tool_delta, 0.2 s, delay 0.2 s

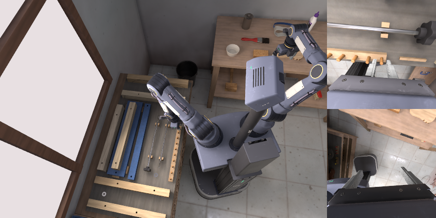R 601 1117 862, 0 100 0, 98 0 20, 110. L -25 1464 598, 21 98 -4, 19 0 98, 28. Base. Camera 1517, -8 89 45, 100 9 0

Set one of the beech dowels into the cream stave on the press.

R500500500500500500500 L501499503500500500472 B500500500
